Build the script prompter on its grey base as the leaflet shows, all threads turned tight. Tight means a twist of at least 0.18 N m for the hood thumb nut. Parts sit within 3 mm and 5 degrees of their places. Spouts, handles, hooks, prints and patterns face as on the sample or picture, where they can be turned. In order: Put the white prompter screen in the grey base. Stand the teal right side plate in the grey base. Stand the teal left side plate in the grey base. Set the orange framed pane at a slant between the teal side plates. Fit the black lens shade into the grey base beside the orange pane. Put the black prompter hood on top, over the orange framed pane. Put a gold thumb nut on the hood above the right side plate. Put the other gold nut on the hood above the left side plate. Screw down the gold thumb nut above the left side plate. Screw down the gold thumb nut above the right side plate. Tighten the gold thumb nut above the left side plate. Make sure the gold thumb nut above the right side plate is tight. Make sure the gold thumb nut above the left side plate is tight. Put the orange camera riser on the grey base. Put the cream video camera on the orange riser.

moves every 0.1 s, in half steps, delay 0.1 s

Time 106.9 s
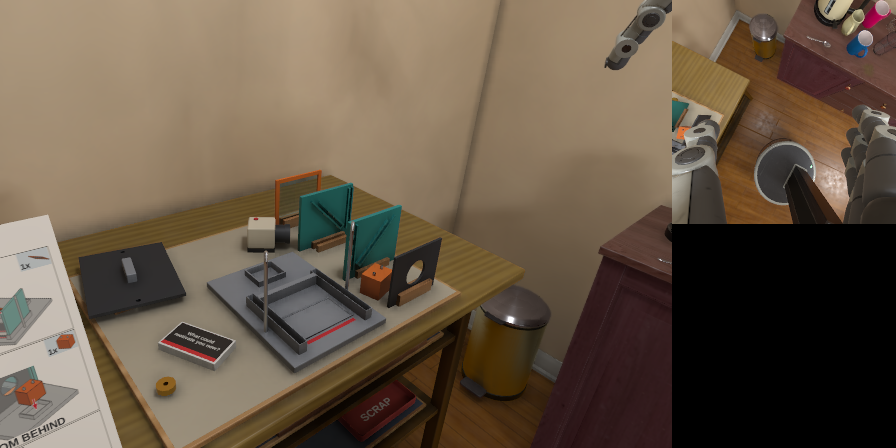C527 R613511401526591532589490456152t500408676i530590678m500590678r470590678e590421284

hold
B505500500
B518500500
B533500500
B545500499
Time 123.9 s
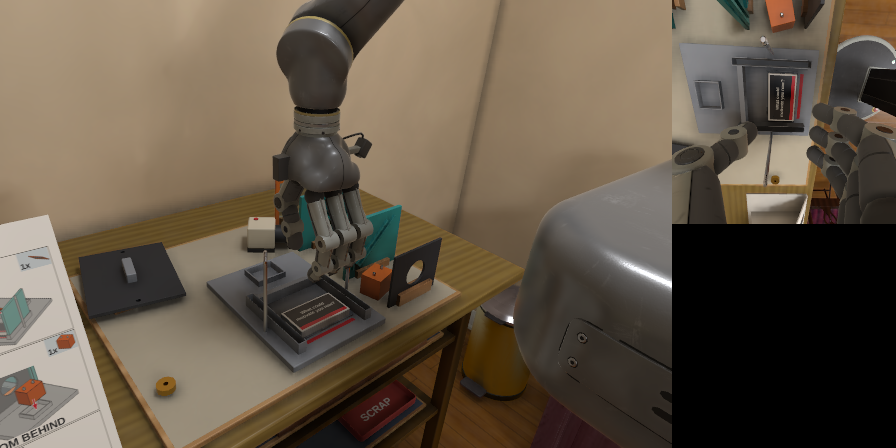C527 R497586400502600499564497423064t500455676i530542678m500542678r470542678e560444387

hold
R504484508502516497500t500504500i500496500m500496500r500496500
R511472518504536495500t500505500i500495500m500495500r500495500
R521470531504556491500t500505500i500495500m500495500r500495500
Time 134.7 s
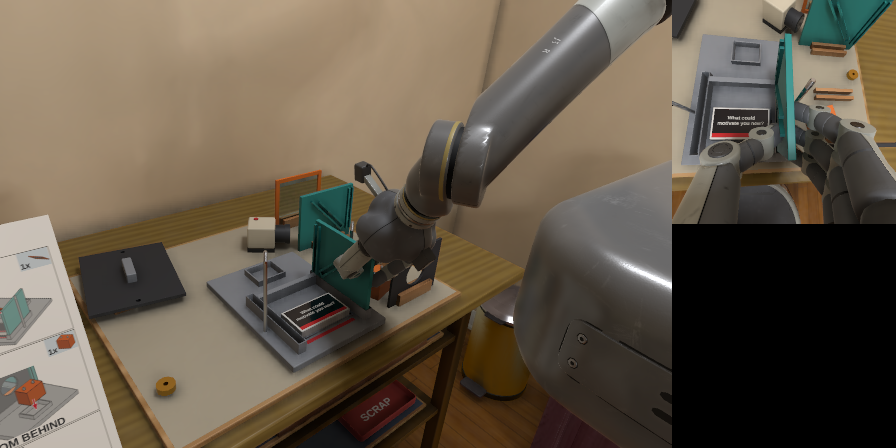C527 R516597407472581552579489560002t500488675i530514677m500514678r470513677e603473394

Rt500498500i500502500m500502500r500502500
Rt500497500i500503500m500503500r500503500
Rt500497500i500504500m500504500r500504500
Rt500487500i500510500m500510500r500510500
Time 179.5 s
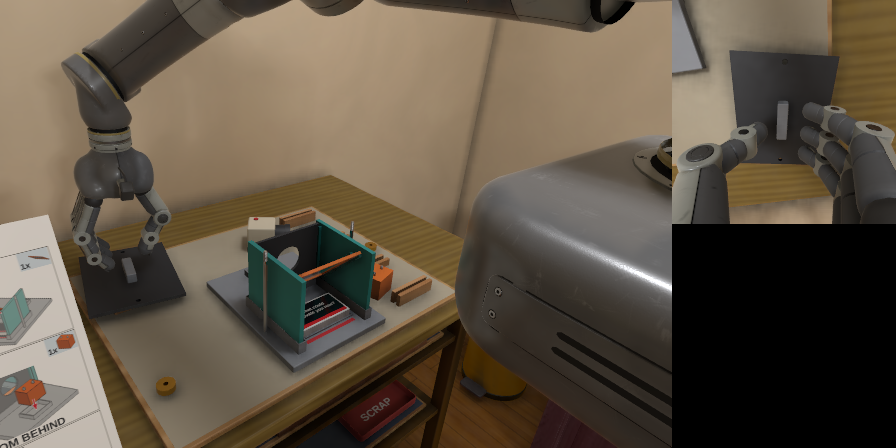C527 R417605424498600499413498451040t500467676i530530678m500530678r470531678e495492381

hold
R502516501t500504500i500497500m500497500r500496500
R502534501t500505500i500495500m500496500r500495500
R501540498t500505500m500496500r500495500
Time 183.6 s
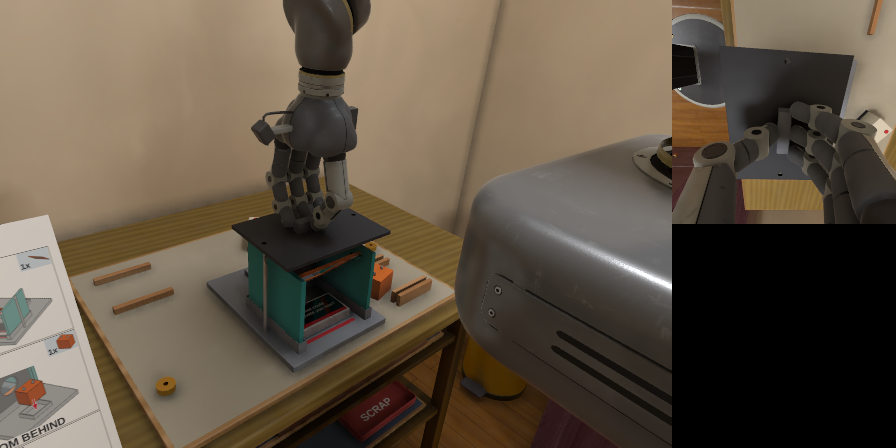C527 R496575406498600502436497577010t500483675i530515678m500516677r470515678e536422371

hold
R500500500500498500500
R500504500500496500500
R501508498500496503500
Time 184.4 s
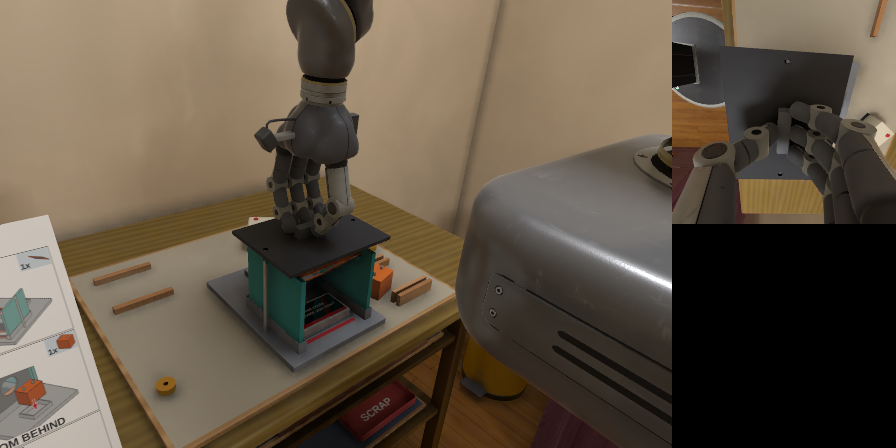C527 R496578406497600502434497575010t500483676i530515678m500515678r470515678e536424372

R500510500
R501508498i500482492r500484493
R500508500
R500510500
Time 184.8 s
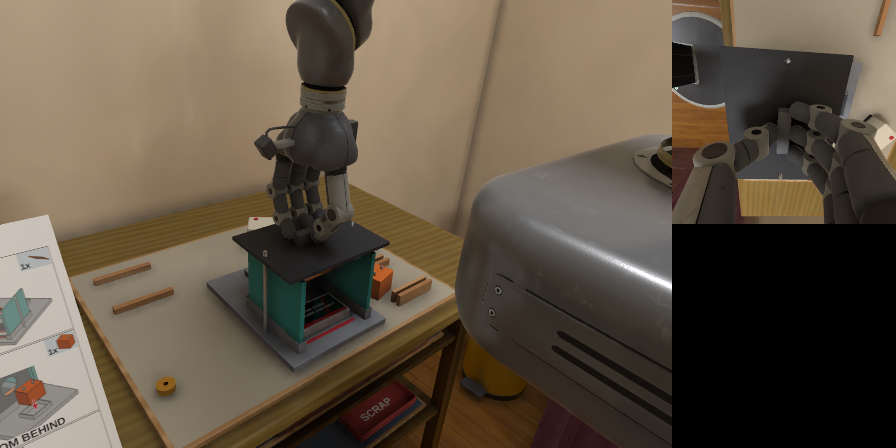C527 R496580406497600502435497576010t500483676i530515678m500515678r470515678e535425373

R500510500
R500508500
hold
hold
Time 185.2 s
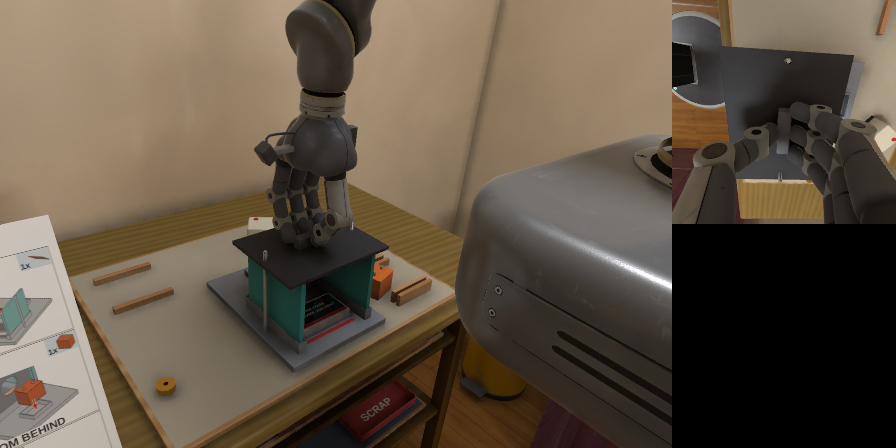C527 R496582406497600502434497575010t500483676i530515678m500515678r470515678e534426374

R500500500
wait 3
Rt500517493i500489496m500492497r500490496
R500502500t500503499i500498499m500499499r500498499
R500504500t500499500i500501500m500501500r500501500
Rt500498500i500502500m500502500r500502500
Rt500496500i500503500m500503500r500503500
Rt500493500i500506500m500506500r500506500
Rt500492500i500506500m500506500r500506500
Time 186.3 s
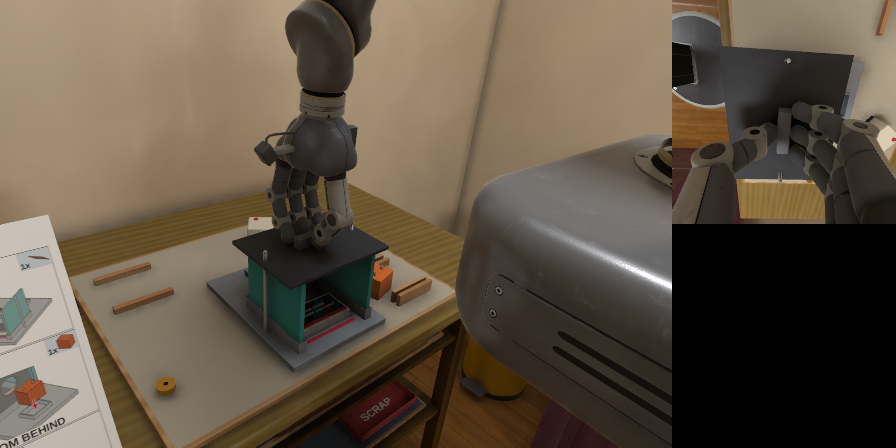C527 R496582406498600502434497575014t500481675i530518678m500518678r470518678e534426374

Rt500491501
R501502498t500492501
Rt500493501r500501500
Rt500494501
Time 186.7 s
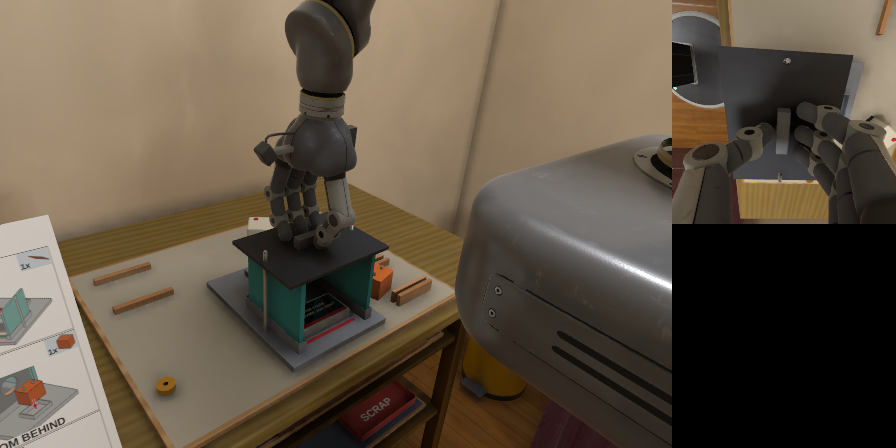C527 R496582406498600502434497575027t500474675i530524678m500524678r470523678e534426374

hold
R501498498t500496502
R501488498
R500478500t500499501
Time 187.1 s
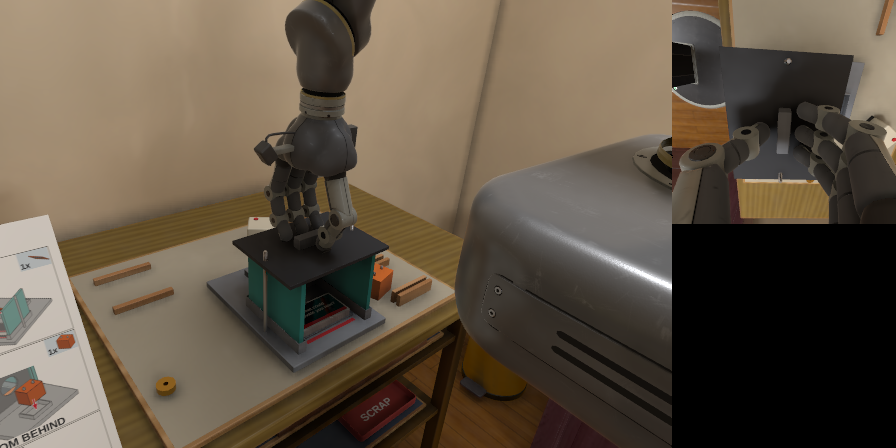C527 R496581406498600502434497575032t500469676i530524678m500524678r470524678e534425374

R500472500t500504500
R499476502
R500488500t500504499
hold
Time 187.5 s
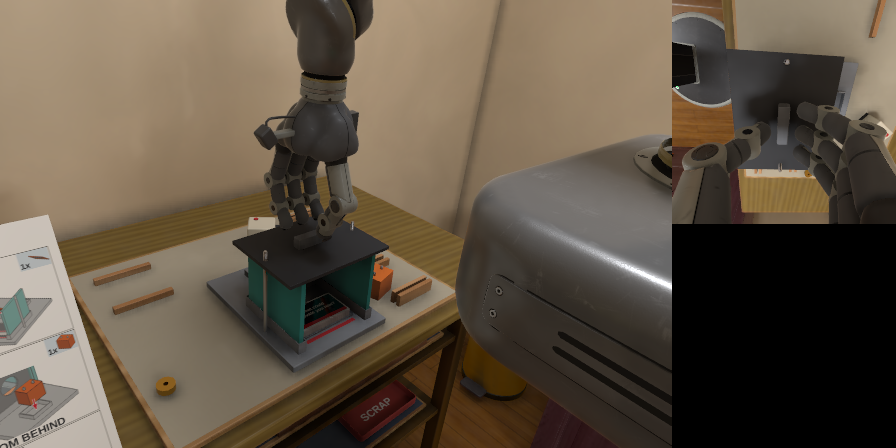C527 R496576406497600502434497575028t500472676i530524678m500524678r470524678e536423371

hold
hold
Rt500494503i500511503m500507503r500511503
Rt500478506i500533506m500526506r500533506
Rt500454505i500576493m500549504r500576493
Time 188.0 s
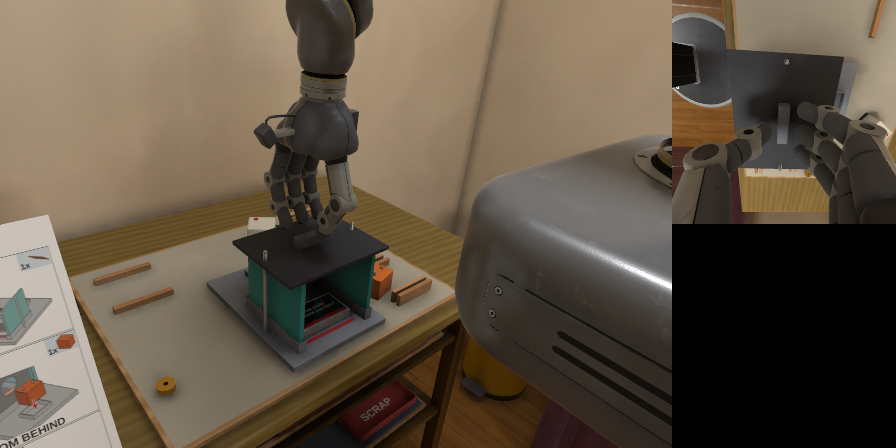C527 R496576406497600502434497575035t500470677i530530680m500528680r470530680e536423371

Rt500443498i500581480m500553498r500582480
Rt500456495i500562474m500540494r500562474
hold
Rt500487495i500513490r500512490
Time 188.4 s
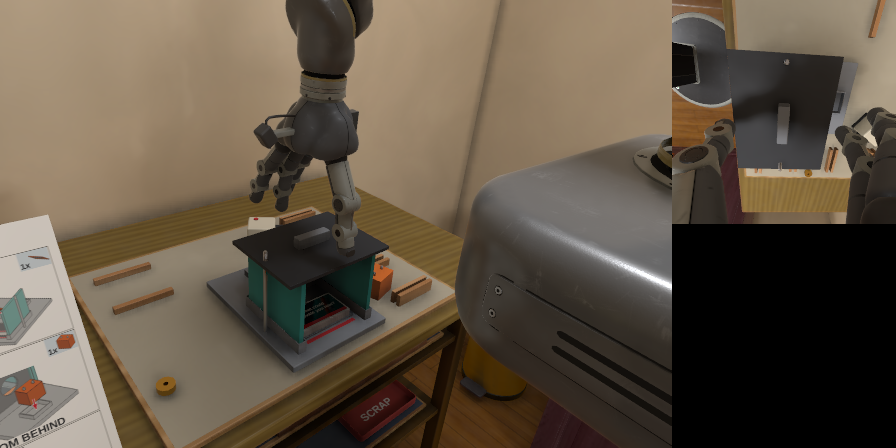C527 R496576406497600502434497575147t500416679i530617663m500586680r470617663e536423371

Rt500493497
R502500501t500499498m500499499
R508500516t500509499m500490499
R517502533t500512500m500489500
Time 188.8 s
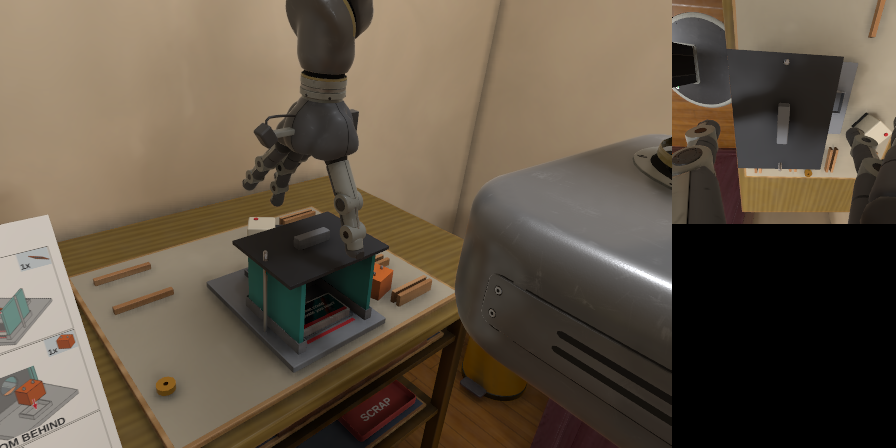C527 R496576406497600502434497575152t500410676i530625657m500588678r470624657e537423372

R525502549t500511500m500489500
R529502557t500509500m500489500
R530504556500502500500t500507500m500489500
R530504556500506500500t500506500m500489500
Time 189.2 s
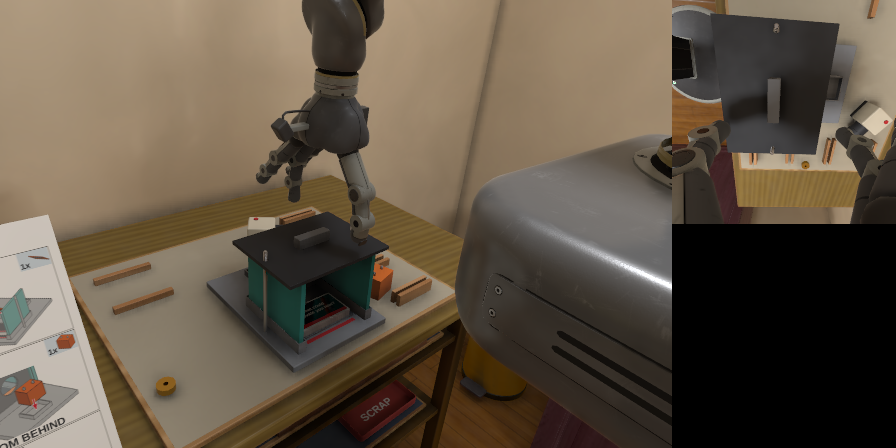C527 R501577416497600502434497575129t500422676i530625657m500574678r470625657e541425376

R529502557500514500500t500506500m500489500
R529502557500522500500t500507500m500489500
R529502557503528500500t500508500m500489500
R529502557503532500500t500508499m500489500
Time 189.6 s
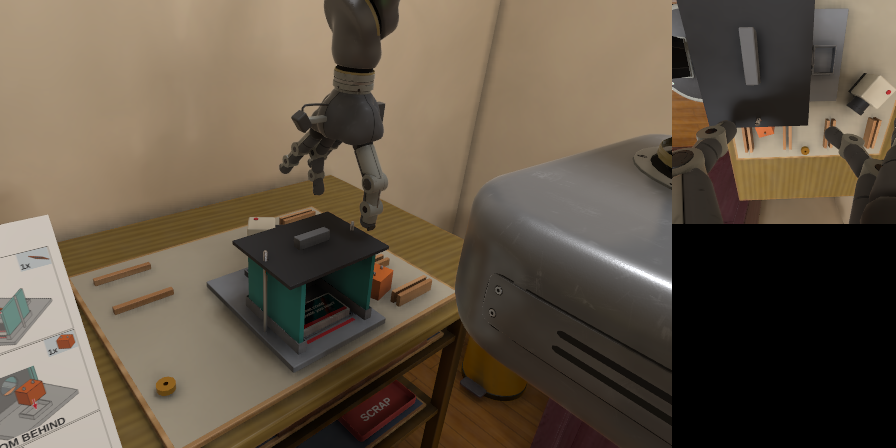C527 R508578430498600502445497583105t500431677i530625657m500559678r470625657e545429382

R529504557500536500500t500509499m500488498
R529508557500538500500t500509500m500488493
R530512556501538498500t500509500m500488487
R529516555501540498500t500509500m500488485
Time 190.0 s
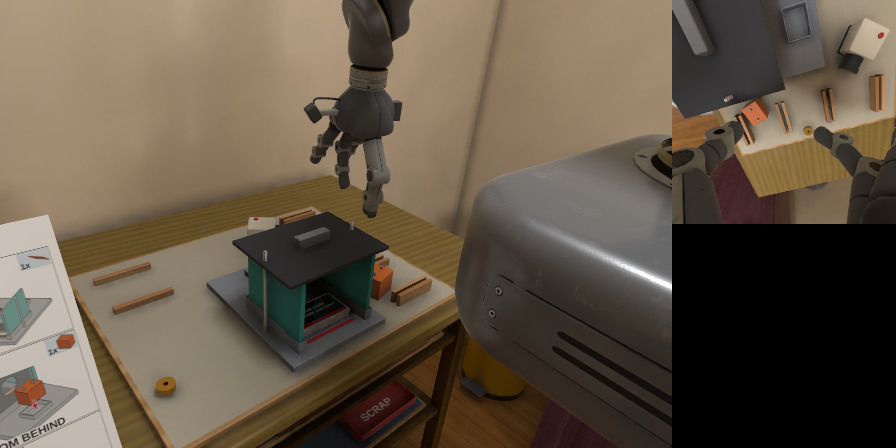C527 R514579441498600502467497594083t500439676i530625657m500545676r470625657e546433385

R527522553502542501500t500509500m500489489
R526528552502542501500t500511494m500491495
R525536547501542498500t500512489m500498498
R521542541501542498500t500512485m500497499
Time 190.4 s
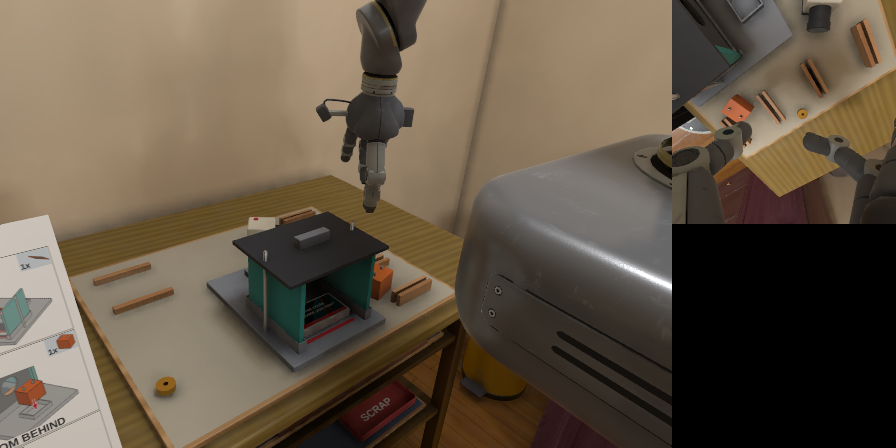C527 R521584455500600503502497600054t500453673i530625657m500529661r470625657e544443392

R518548536503540500500t500513487
R516554532503540500500t500510492
R513558525502538501500t500506497m500500501
R510560520502536501500t500497504i500498502m500494498r500498502e495552524
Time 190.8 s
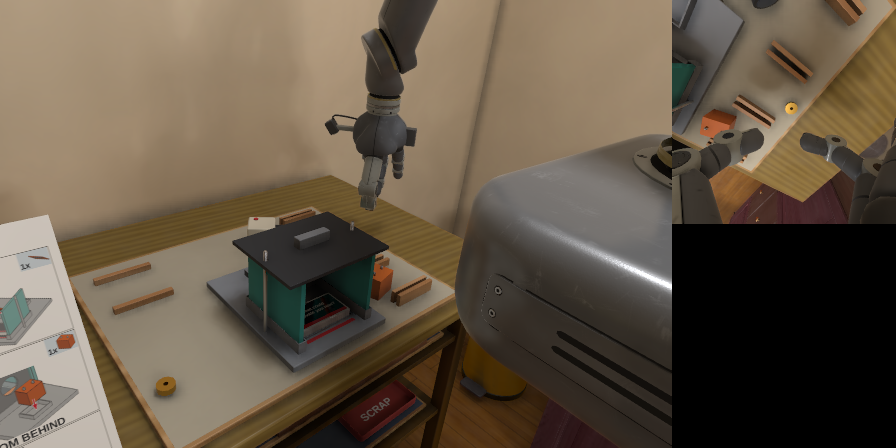C527 R525596462501600503534497594037t500468658i530625657m500528660r470625657e541454398

R508562513501532498500t500492504i500501500m500499500r500500501e491552521
R507562508501530498500t500502499m500501500e487552518
R504556505502524501500e488546513
R500548503502518501500e490538510
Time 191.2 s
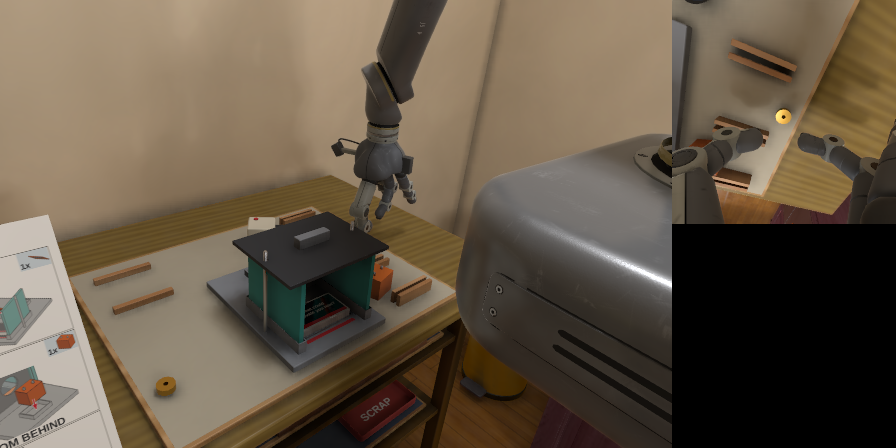C527 R527610465502600502556497583038t500466660i530625657m500527660r470624658e539466402

R500528503503512500500r500502498
hold
hold
hold
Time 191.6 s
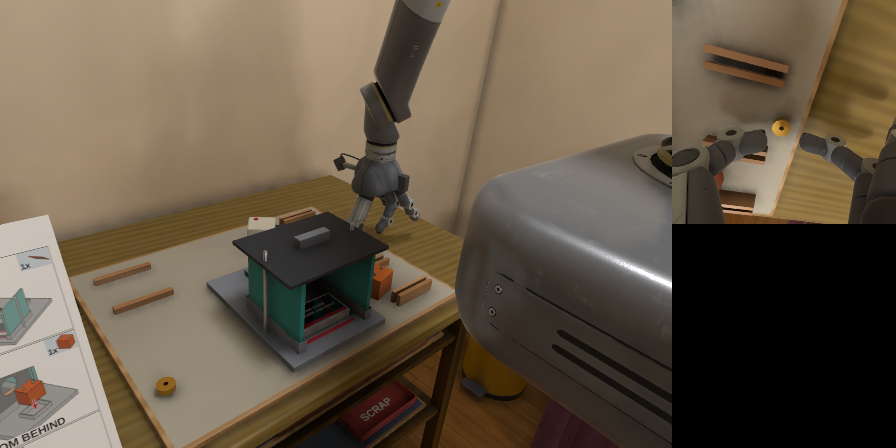C527 R527615466502600503562496579035t500469658i530624657m500527660r470623659e538468403

hold
R501518498
R501536498
R501538498
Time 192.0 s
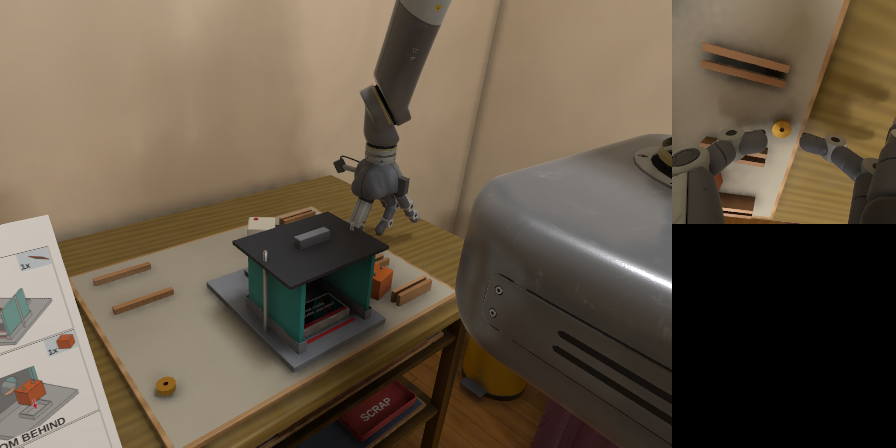C527 R527618465502600503561496579035t500469658i530624657m500528660r470623659e538472404

R500530500
R500516500
hold
R500500500500500500500
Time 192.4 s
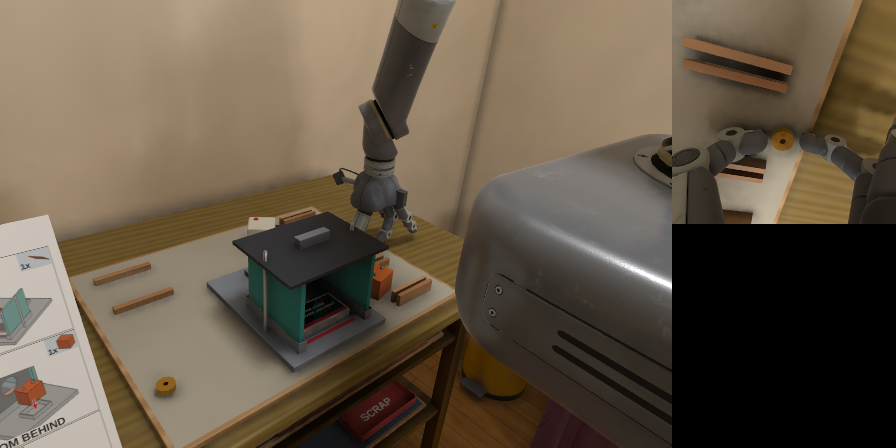C527 R527622465502600503562496579035t500470657i530624657m500528660r470623659e538475404

hold
Rt500504500m500496500r500502498
hold
Rt500504500m500495500
Rt500503500m500495500
Rt500503500m500495500
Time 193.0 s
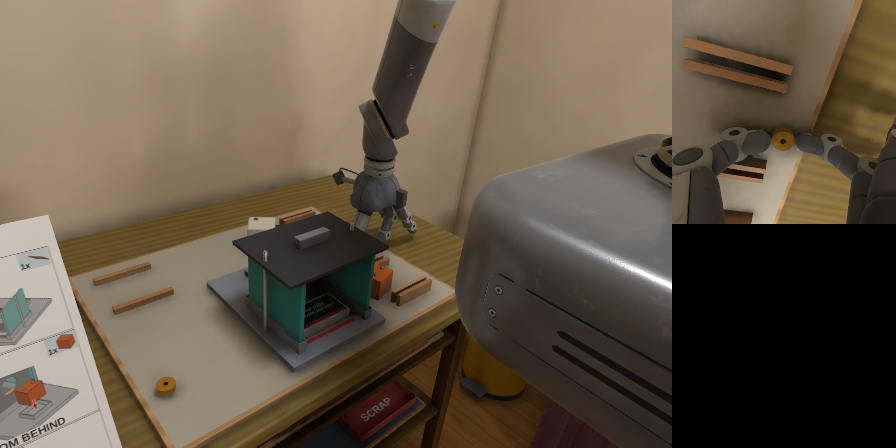C527 R527622465502600503562497579026t500473658i530624657m500522660r470622660e538475404

Rt500503500m500495500
Rt500504500m500495500
Rt500500499i500500499m500499499
Rt500502499i500498502m500496498r500500499
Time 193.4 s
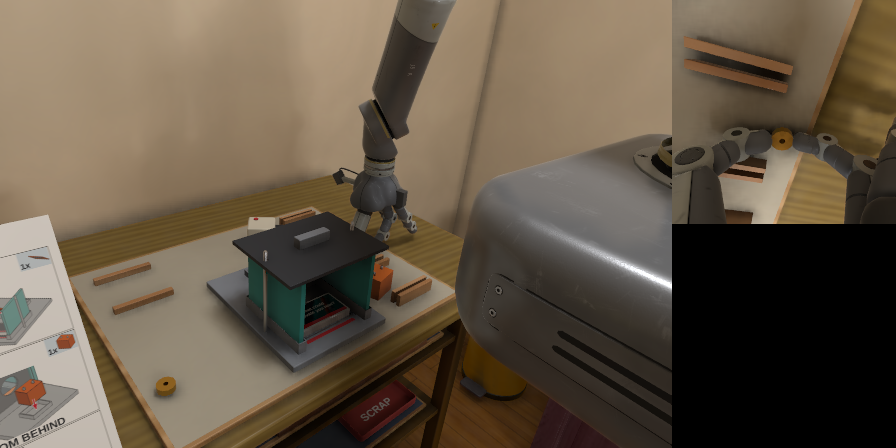C527 R527622465502600503562496579021t500475658i530624657m500519660r470622660e538475404

Rt500503498i500494505m500494496r500496503
Ri500492506r500493506
Rt500505498i500491507m500493497r500494505
Ri500492506r500495503
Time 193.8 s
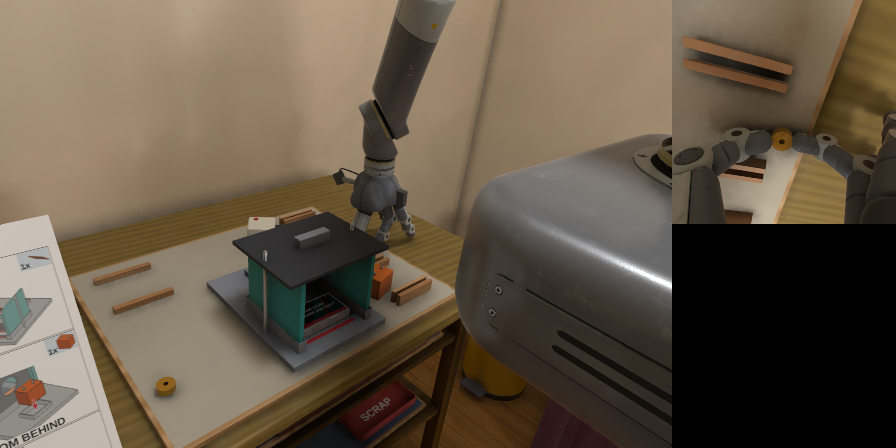C527 R527623465502600503562496579020t500475657i530615665m500518659r470613666e538475404

Ri500492505r500496503
Ri500494504r500498501
R500496500i500494503m500493497
R500480500500498500500i500494503
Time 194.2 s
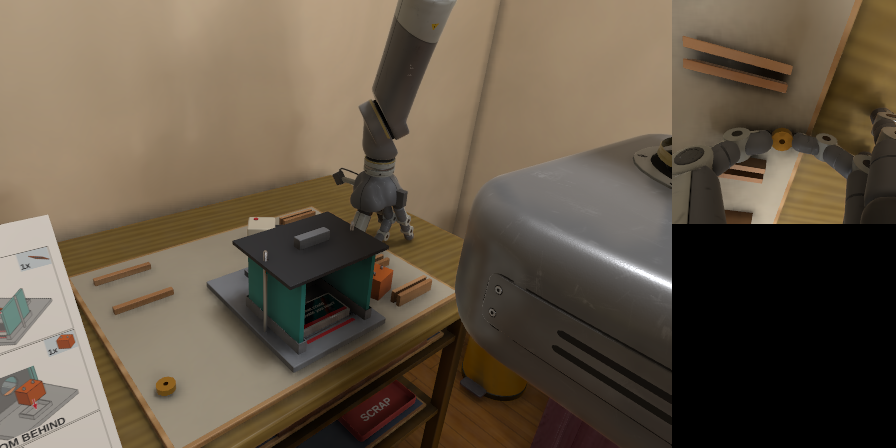C527 R527622465502600503562496579020t500475657i530606671m500518659r470608670e538475404

R500456500500494500500i500495503r500496502
R500426497500476500500i500494503r500494503
R499404492500458500500
R495390486498442499500r500494503
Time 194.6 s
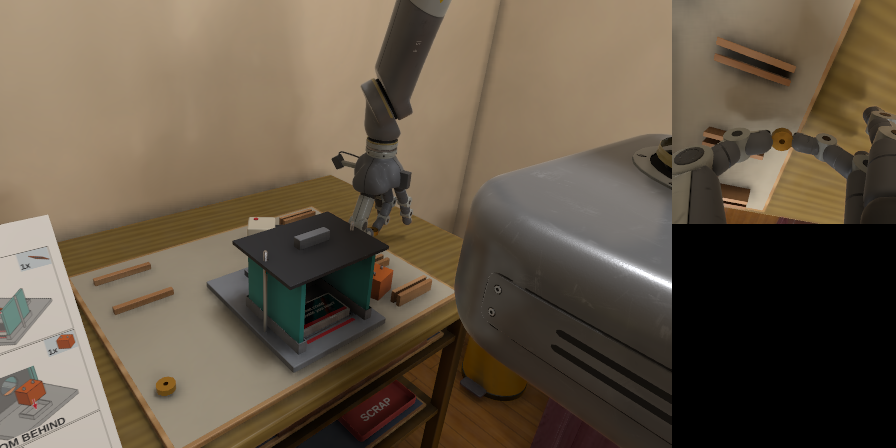C527 R527607465502600504547496588019t500475657i530599675m500518659r470603673e540462401

R493388477498432499500i500497501r500494503
R488396463497428500500
R483406450497424500500i500497501r500496502
R478426430498424499500
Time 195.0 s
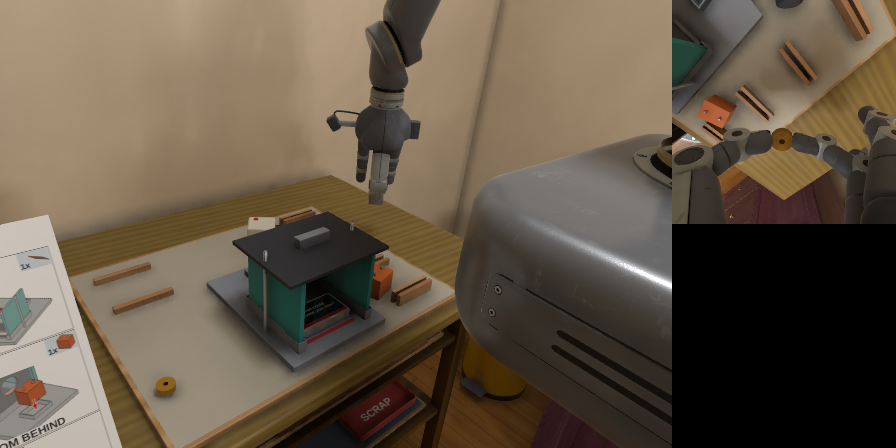C527 R524587458500600504501496600019t500475657i530596676m500518659r470598675e545446395

R472450414498424499500
R467474402498424499500e522452464
R464492395498428499500e515464471
R466504396497434500500e499474474
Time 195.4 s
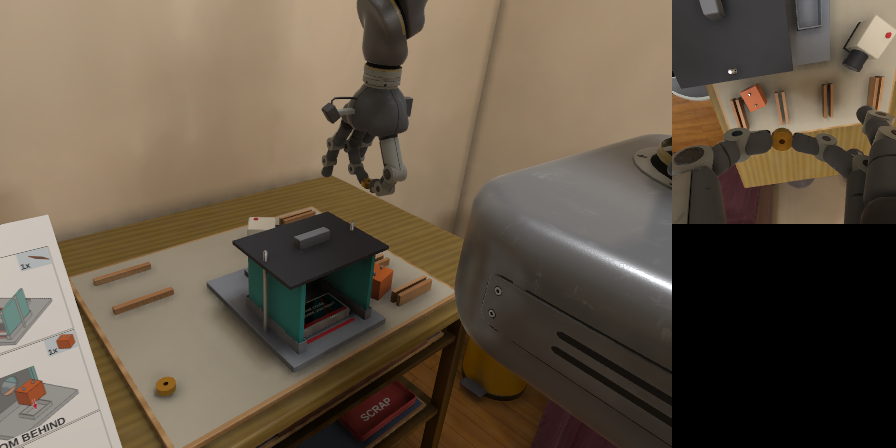C527 R517577436498600504440496580019t500475657i530594676m500518659r470596676e551429383

R467512405497446500500e489482482
R475522431498462499500e486498495
R485528461498478499500e488508506
R495520484497492500500e494510508
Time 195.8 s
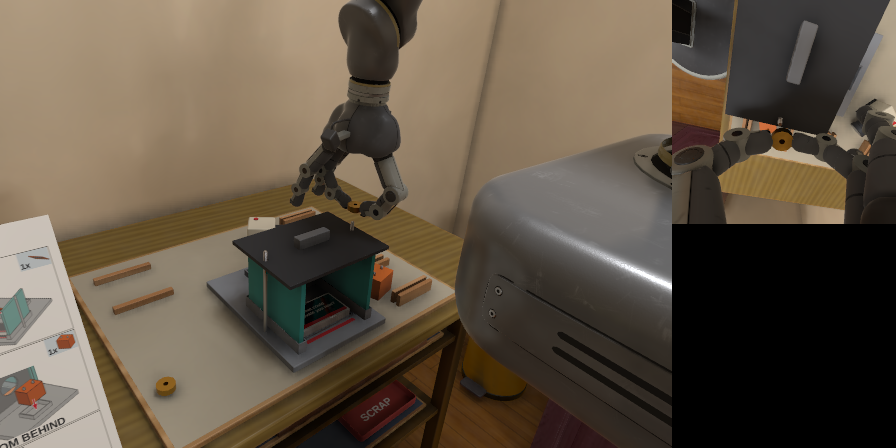C527 R511581421498600503419496558019t500475657i530594676m500518659r470596676e549427381

hold
hold
hold
R500502500500500500500
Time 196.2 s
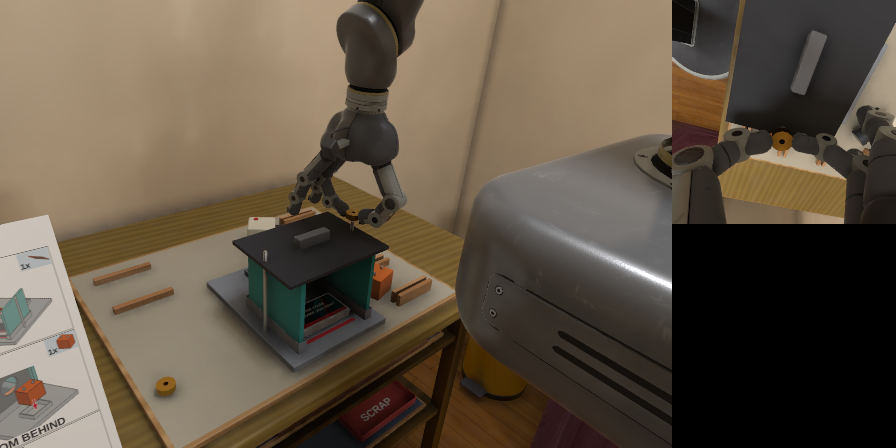C527 R511582420497600502418497557019t500475657i530594676m500518659r470596676e548428382

R502504501
R502506501501500498500
R500508503
R499510502
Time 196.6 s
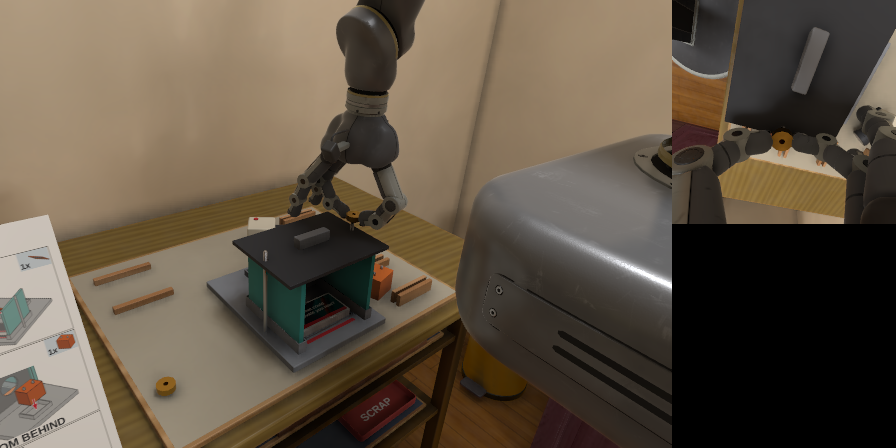C527 R511584420498600502418497557019t500475657i530594676m500518659r470596676e547429382

R500510500
R501510498
R501510498
R500508500
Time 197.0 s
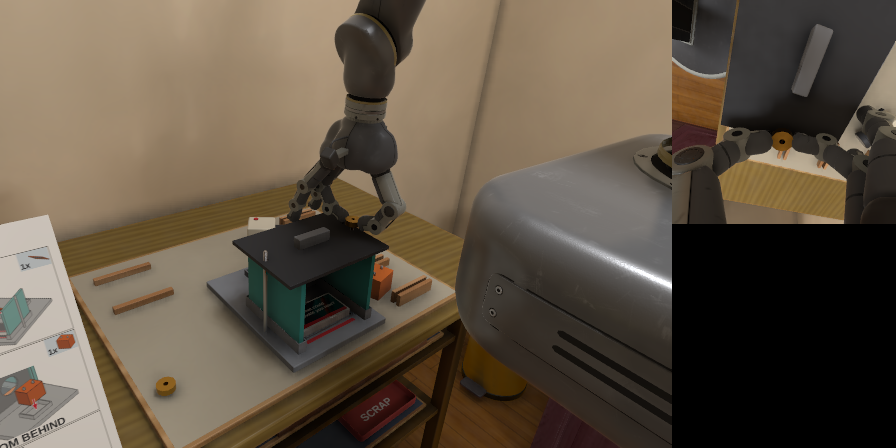C527 R511586420498600502418497557019t500476657i530594676m500518659r470596676e546431383

hold
R500500500
hold
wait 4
R500500500500528500500
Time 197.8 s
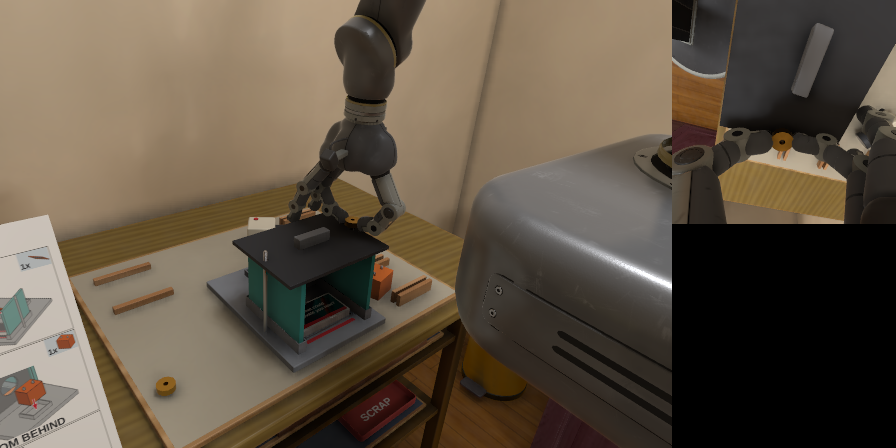C527 R511586420498600502418497557019t500476657i530594676m500518659r470596676e546431383

R502500501500558500500
R501500498498578499500
R503500500498592499500
R503502500500596500500
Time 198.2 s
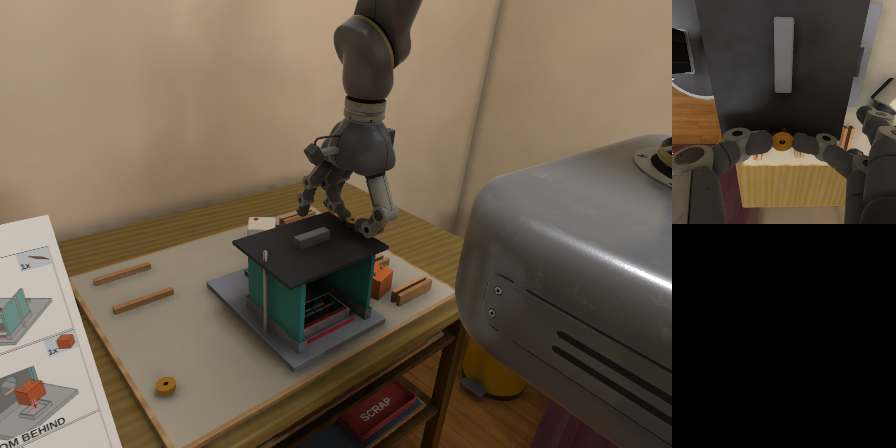C527 R512586420499600502445498583019t500476657i530594676m500518659r470596676e541430381

R503500500500596500500
R501500498500584500500
R501502498501564498500
R501500498501536498500
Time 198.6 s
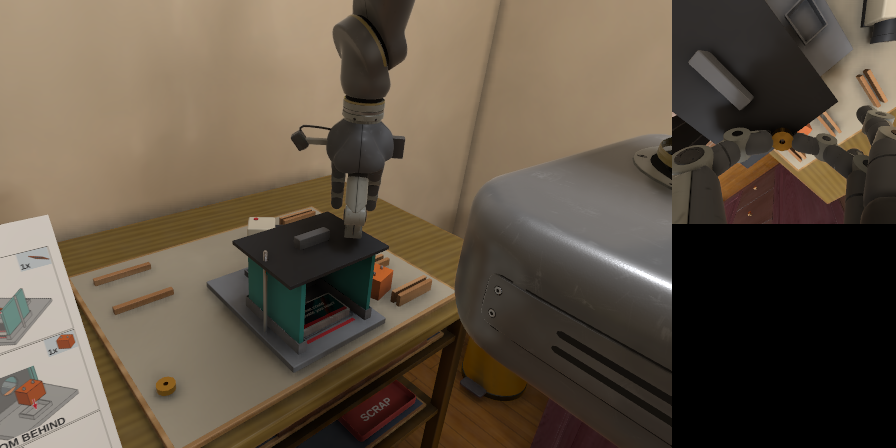C527 R512586420501600502519498598019t500476657i530594676m500518659r470596676e531430377

hold
hold
Rt500503499m500494498r500499500
Rt500501500m500498500
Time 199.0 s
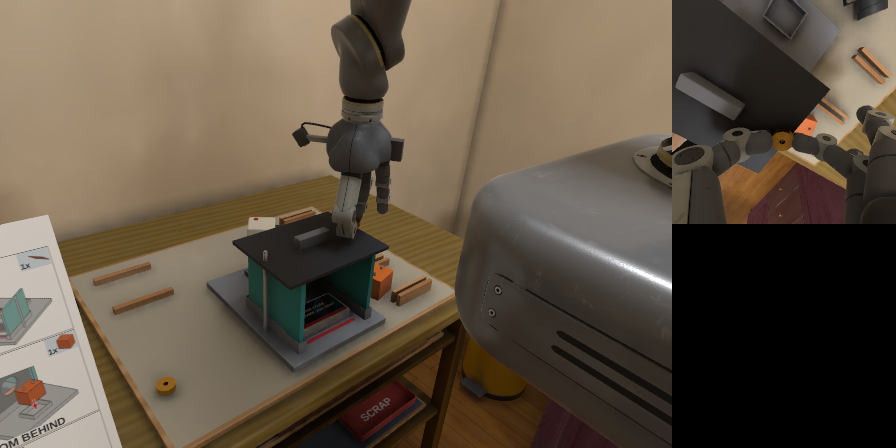C527 R512586420502600502528497596019t500476657i530594676m500518659r470595676e531430376

Rt500499500m500501500r500501500
Rt500498500m500502500r500501500
Rt500496500m500503500
Rt500495500m500504500
Ri500514493m500507500r500514492
Ri500520489r500517490
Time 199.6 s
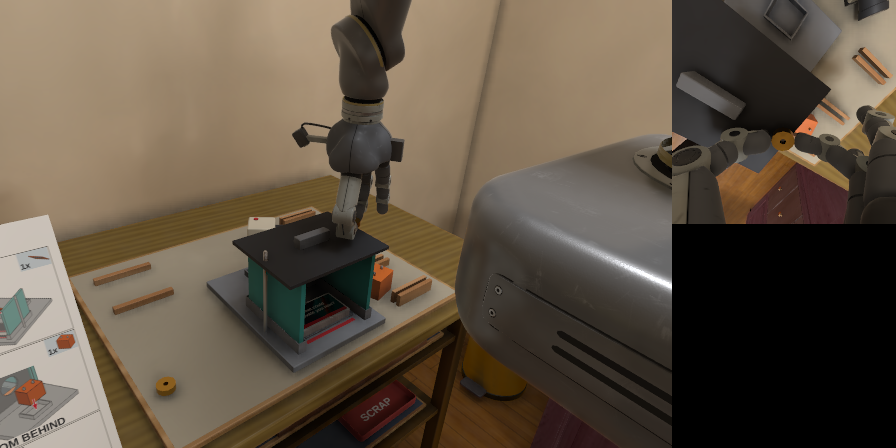C527 R512586420502600502528497596028t500472657i530595676m500523660r470596676e531430376

Ri500522486r500516490
Ri500516489r500515489
Rt500500501i500511492r500512491
Ri500506495r500509493
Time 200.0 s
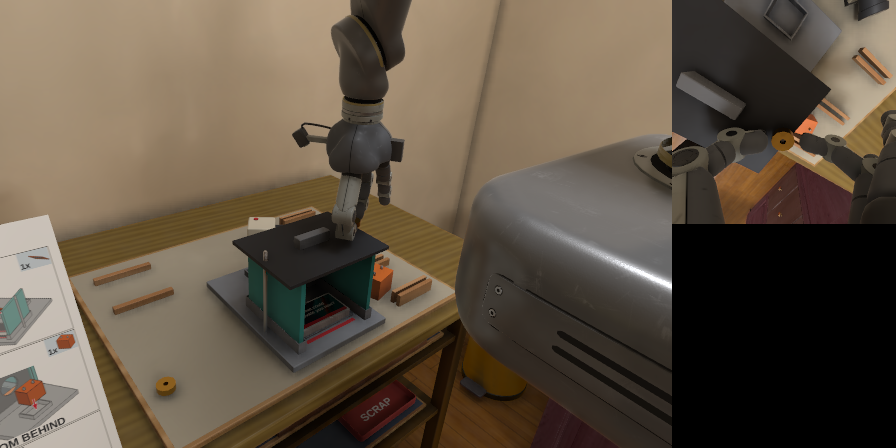C527 R512586420502600502528497596035t500470657i530620661m500528660r470618663e531430376

R500496500
R497478498500496500500
R490460493500488500500i500501499r500501499
R472466474500460500500
